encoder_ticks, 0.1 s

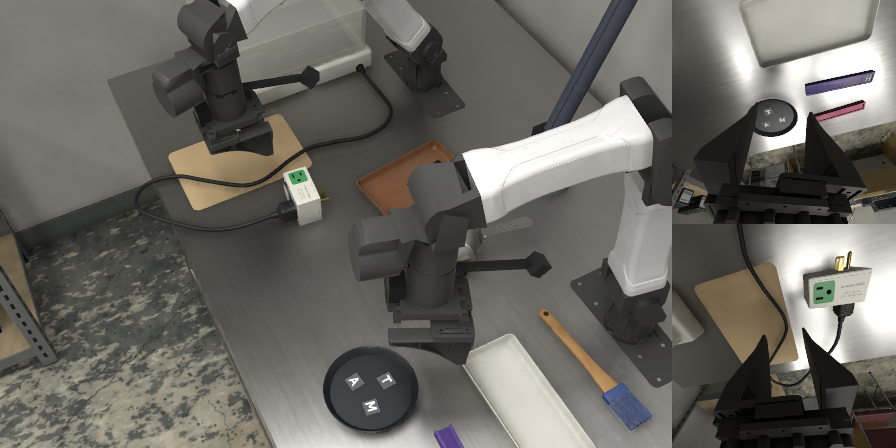R joints 13 33 67 82 90 16, 412 -204 101, -2 -1 -100, 5 100 -1, 46. L joints 13 6 96 73 97 -12, 336 265 128, 10 10 -99, 41 90 13, 64. Camera 662 694 1030, -23 -58 -78, -90 43 -5
2201,2419,2814,2976,3075,2234,46,2198,2119,3144,2880,3149,1913,64

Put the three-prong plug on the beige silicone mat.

2262,2455,2772,2964,3076,2312,46,2287,2034,3217,2874,3193,1852,64
